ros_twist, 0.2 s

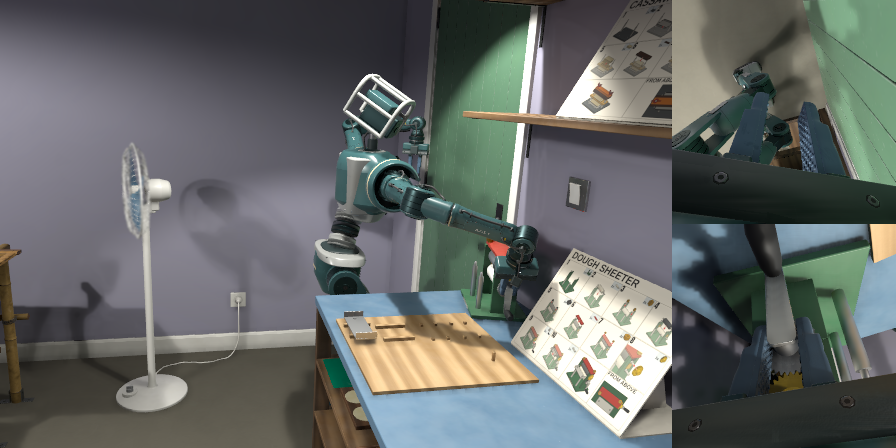R 294 -597 103, 14 49 -86, -96 27 0, 22. L 329 358 319, -1 0 -100, 86 -52 -1, 27. Base. Camera -511 -1954 630, 20 95 -23, 98 -20 4

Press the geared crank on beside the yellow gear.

right_twist: {linear: {x: 0.000, y: 0.010, z: 0.000}, angular: {x: 0.00, y: 0.00, z: 0.00}}
right_gripper: {position: 0.037}
left_twist: {linear: {x: 0.000, y: 0.000, z: 0.000}, angular: {x: 0.00, y: 0.00, z: 0.00}}
left_gripper: {position: 0.026}
cmd_vel: {linear: {x: 0.000, y: 0.000}, angular: {z: 0.00}}
